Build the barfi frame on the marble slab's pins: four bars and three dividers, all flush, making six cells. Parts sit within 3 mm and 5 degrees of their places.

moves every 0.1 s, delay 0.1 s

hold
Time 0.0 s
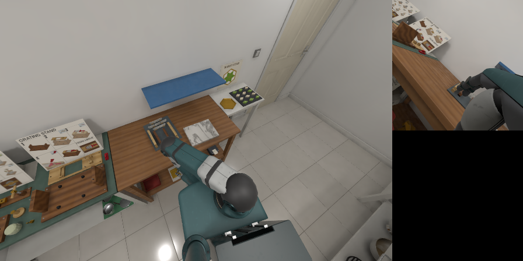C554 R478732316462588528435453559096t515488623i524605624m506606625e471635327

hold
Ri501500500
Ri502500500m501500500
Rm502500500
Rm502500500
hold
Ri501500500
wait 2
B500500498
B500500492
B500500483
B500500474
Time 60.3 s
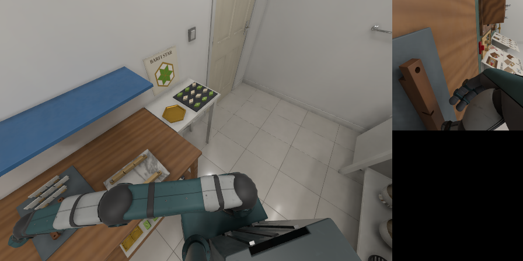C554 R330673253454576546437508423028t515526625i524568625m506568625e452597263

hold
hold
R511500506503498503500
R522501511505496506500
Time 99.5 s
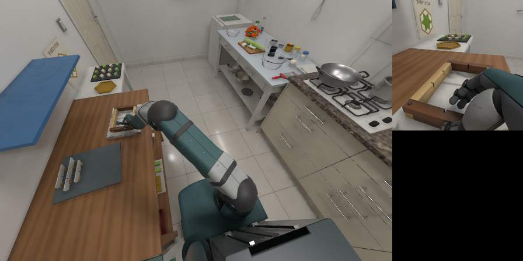C554 R382671386435575489482498598032t515524625i524569626m506574626e476576322

R500494500
R500499500
hold
B501500500
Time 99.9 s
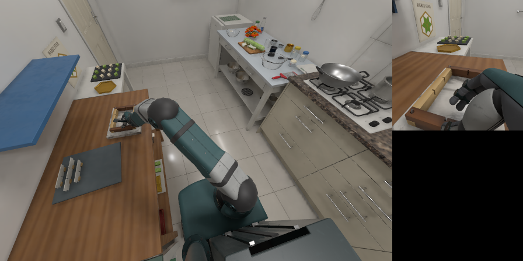C554 R382667386435575489482498598030t515524625i523569626m507569625e477574321

B510500500
B523500500
B532500501
R499502502 B530500501
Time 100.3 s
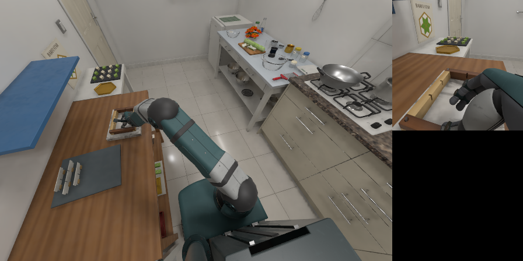C554 R382666386435575489482498598030t515524625i523569626m507569625e477574320

B518500501
hold
hold
hold
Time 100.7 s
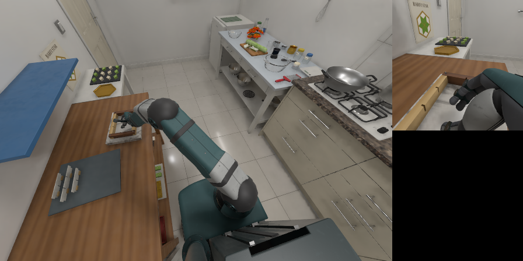C554 R382667386435575489482498598030t515524625i523569626m507569625e477574321

hold
hold
hold
hold
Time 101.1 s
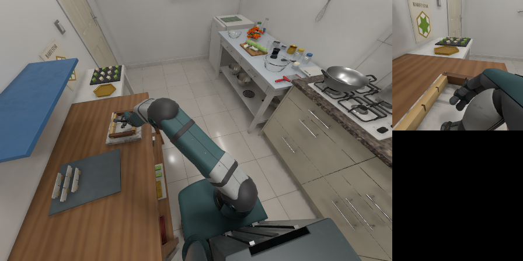C554 R382667386435575489482498598030t515524625i523569626m507569625e477574321

hold
R494499491503496498500t500506500i500494500m500495500
R487499480506490495500
R480499469510485491500t500506500i500494500m500495500
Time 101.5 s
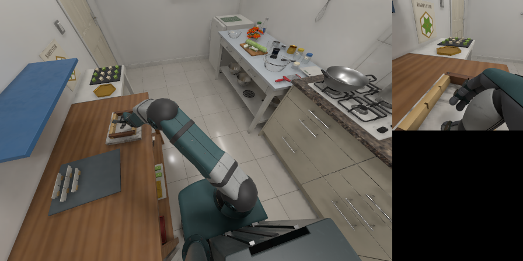C554 R380666383437577489478496597025t515527625i524567626m507567625e476574320

R475498460513480489500t500505500i500496500m500495500
R470497453516477489500t500504498i500497499m500498499
R467497449517475489500t500502500i500498500m500497500
R466499447517474488500
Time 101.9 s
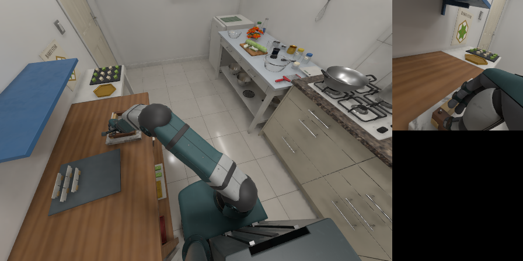C554 R370666366453588489449483584013t515533624i523561625m507562625e472573314

R466499446518474489500
R467499445518474490500
R468498445519474491500
R468498445519474492500
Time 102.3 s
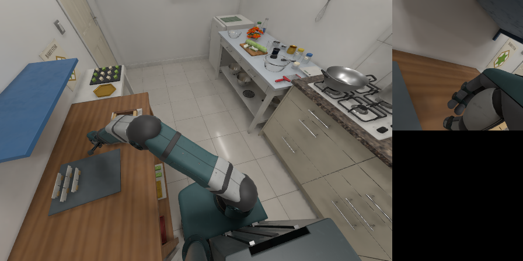C554 R357666344471596499418475552013t515533625i523561626m507561625e466575305

R468499445519474492500
R468499445519474493500
R468499444520474494500
R469499444520474495500
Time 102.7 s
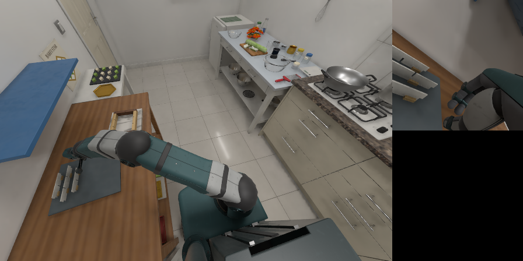C554 R344666323479596518403477510013t515533625i523561626m507561625e460581295

R470500446519475495500
R474503452517478496500
R479508460514481498500
R487516474509488499500
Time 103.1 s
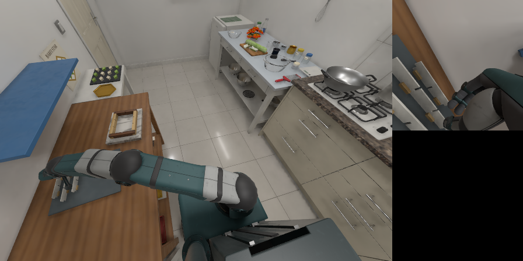C554 R332666302476591535405487470013t515533625i523561626m507561625e454591286

R493521487504494500500
R497516495
hold
R501500499
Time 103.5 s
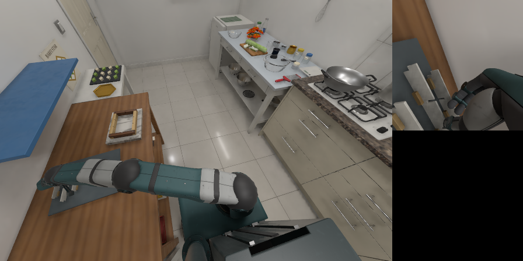C554 R329673297474588538408489462013t515533625i523561626m507561625e452601283

R501500500500500500500
R500501500
R500507500
R501514500
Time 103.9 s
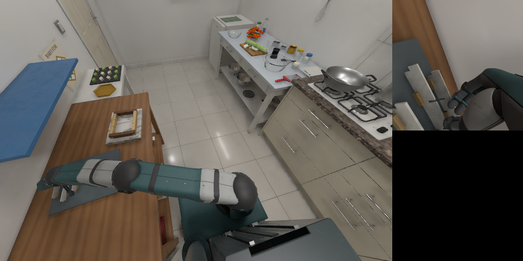C554 R329673297474588538408489462013t515533625i523561626m507561625e451601283

R501517500
R500515500
R500509500
hold
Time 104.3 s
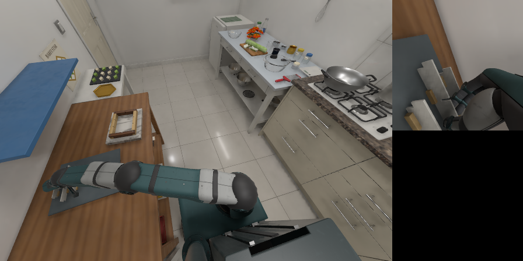C554 R329680297474589538408489462013t515533625i523561626m507561625e451605283

hold
Rt500506500i500494500m500495500
hold
Rt500506500i500493500m500495500
Rt500506499i500493499m500495500
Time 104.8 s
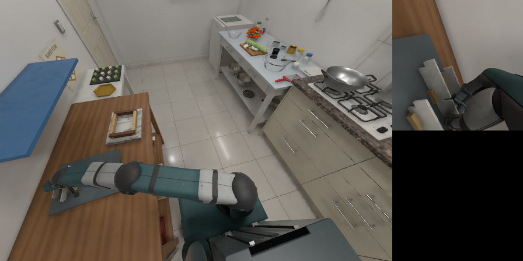C554 R329680297474588538408489462004t515537625i524556626m507556625e451606283

Rt500505499m500495500
Rt500504499i500497499m500499500
Rt501508497i499497498m499499498
Rt501512496i498495498m499498498
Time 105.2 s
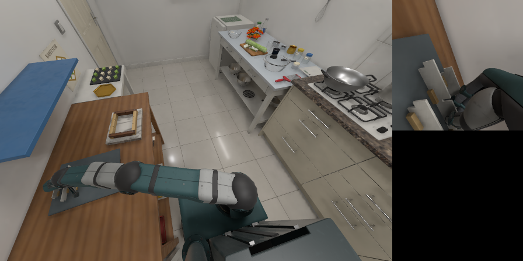C554 R329680297474588538408489462000t515538625i524553626m507554626e451606283

Rt501513496i498494498m499496498
R501499500t501511497m500495498
R500492500
R500483500t501510496
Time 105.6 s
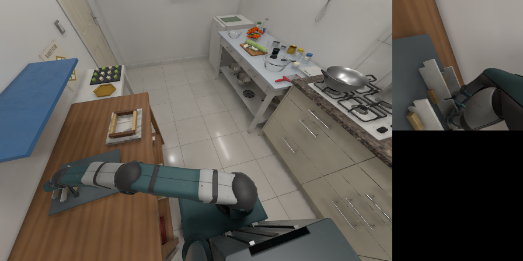C554 R329680297474589538408489462000t515541625i524554626m506554625e451606283

R501476500
R504474501500500499500
R514471504502499495500
R526471507503497492500
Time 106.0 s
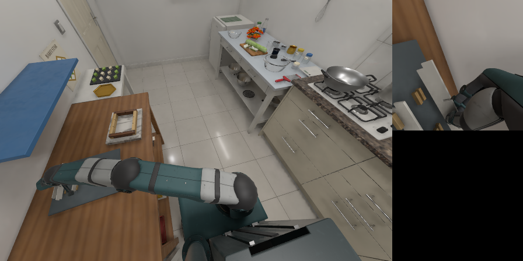C554 R330670298475589539408490462000t515540624i524553626m507554625e452599283

R537479509503498493500
R541489511501500496500
R536496510500502498500
R527499508
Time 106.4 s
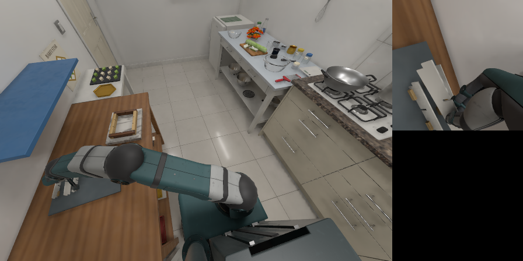C554 R345663301481589541408498460000t515540624i524553626m507554625e458579284

R515501505
hold
R501500501
hold
hold
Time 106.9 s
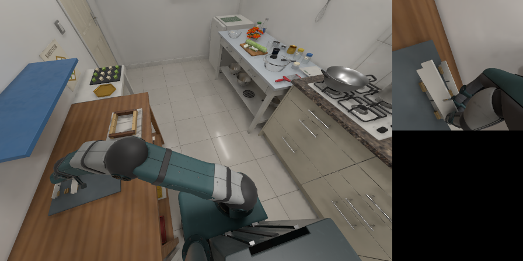C554 R351663303482589542408499461000t515540624i524553626m507554625e462572285

R500499501500500500500 B506500500
B516500500
B527500501
R500501502 B537500501
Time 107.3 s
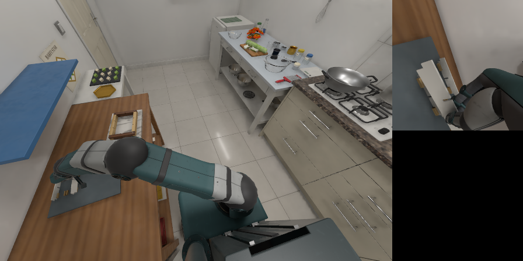C554 R351663303482589542408499461000t515540624i524553626m507554625e462572284

B547500501
B555500501
B562500501
B566500501
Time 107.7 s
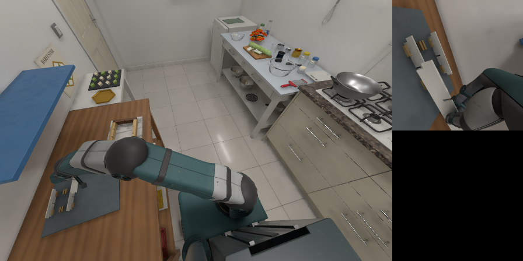C554 R351663303482589542408499461000t515540624i524553626m507554625e463572282

B568500501
B568500501
B566500500
B563500500
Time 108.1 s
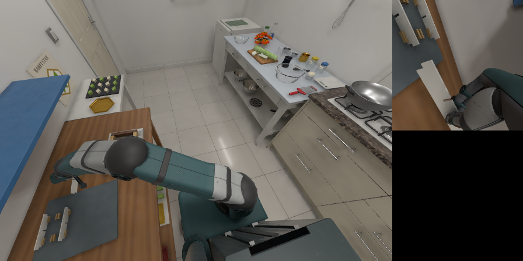C554 R351663303482589542408499461000t515540624i524553626m507554625e463572281

B557500501
B549500501
B540500500
B530500500
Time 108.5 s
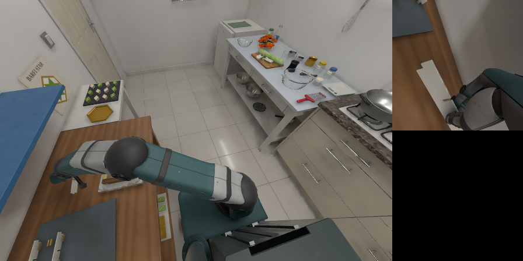C554 R351663303482589542408499461000t515540624i524553626m507554625e463572282

B520500500
hold
hold
hold
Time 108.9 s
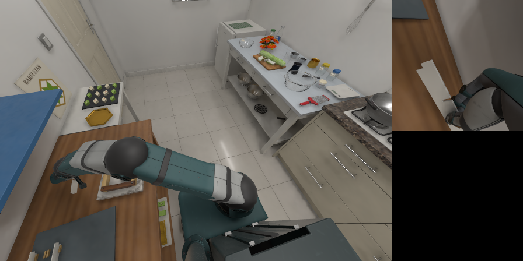C554 R351663303482589541408499461000t515540624i524553626m507554625e462572284

hold
Rt502510496i499494497m499495497
hold
hold
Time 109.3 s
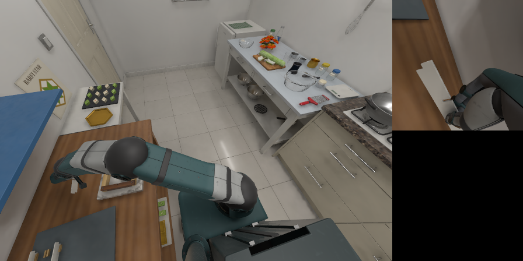C554 R351663303482589542408499461000t515540624i524553625m506554625e462572284

hold
hold
R514499504500501501500
R529499508499503502500
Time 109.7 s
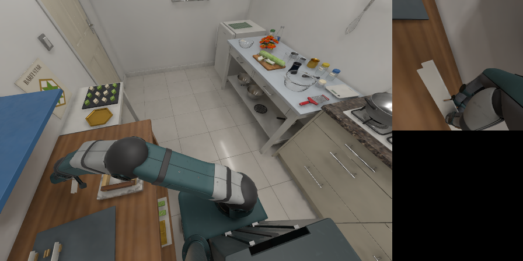C554 R351663303482589542408499461000t515540624i524552625m506554625e462572285

R545499513499505502500
R554499516498506502500
R560500518498507503500
R562500519499507503500
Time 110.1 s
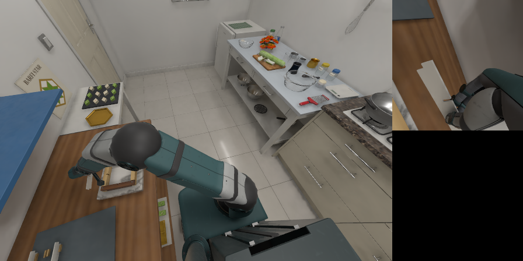C554 R371662308481589541405494469000t515540624i524552625m506554624e471560286

R559499519499507502500
R552501517499507502500
R538507513499506501500
R522513509
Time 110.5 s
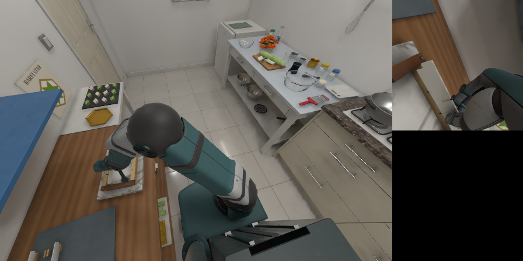C554 R394663315481589542403489478000t515540624i524552625m506554624e483549288

R510510505500502500500
hold
R501500501
hold
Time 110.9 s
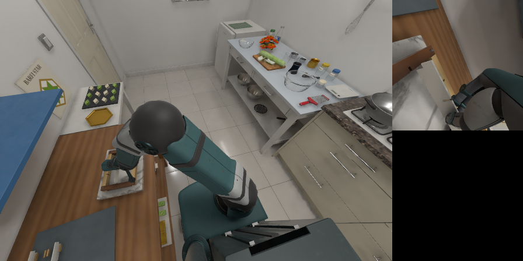C554 R398666316481589542403489480000t515540624i524552625m506554624e483549289

hold
hold
R499504501499501499500
R498508502498502498500
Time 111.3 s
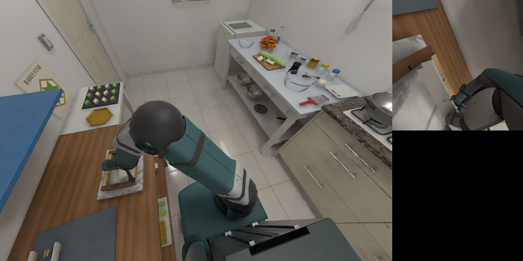C554 R398666317482589542402489481000t515540624i524552625m506554624e483549289

R498511501
R500510500
R501506500
hold
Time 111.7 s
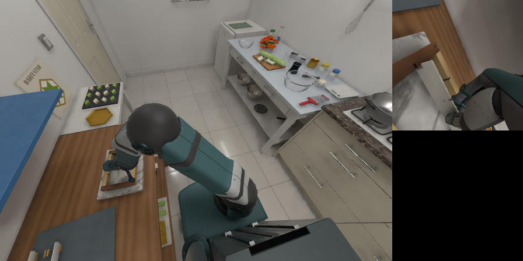C554 R397670317484590540402491482000t515540624i524552625m506554624e481551290

hold
hold
R500503500500500500500
R499506500
R499508499
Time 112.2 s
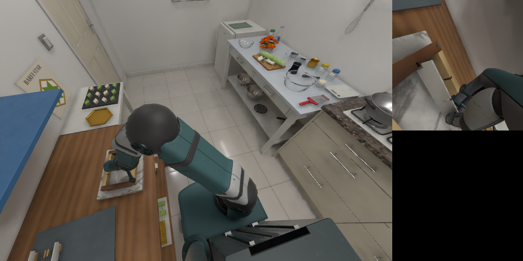C554 R397672317484590540402491482000t515540624i524552625m506554624e480552291

R500507499
hold
R501501500
hold
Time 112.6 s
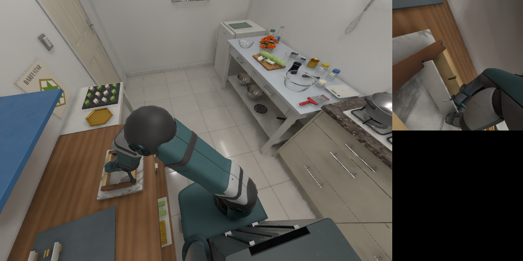C554 R397674317484590540402490482000t515540624i524552625m506554624e479553291

R500500500
R500501500t502511497i498494498m500497499
R500506500
R500509500
R500507500
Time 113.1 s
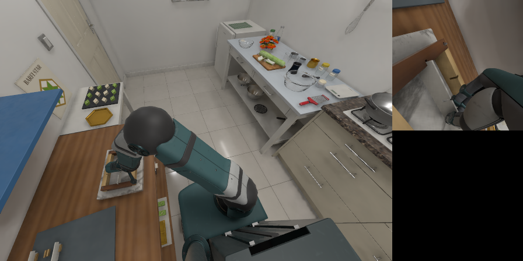C554 R397676317484590540402490482000t515540624i524553625m506554625e478554291

hold
hold
R500502500t501505499i499496499m500498499
Rt500499500i500499500m500499500
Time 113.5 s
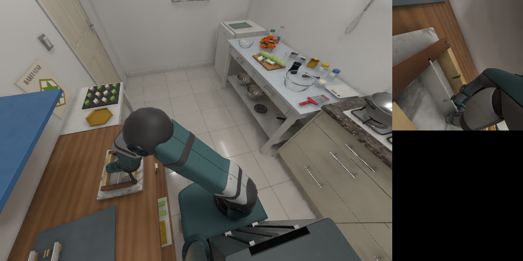C554 R397676317484590540402490482000t515540624i524553625m506554625e477555292

Rt500498500i500502500m500502500
Rt500496500i500504500m500505500
Rt500493500i501510501m500508500
Ri500508499m500506500
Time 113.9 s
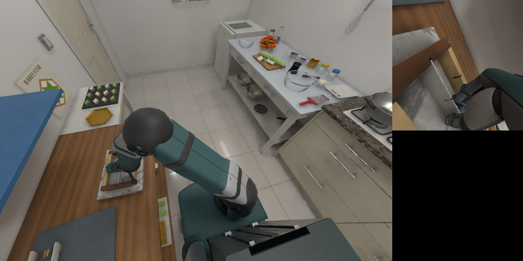C554 R397677317484590540402490482004t515537625i524555626m507557625e477555292

Rt500496500i500505500
hold
hold
hold
R500495500
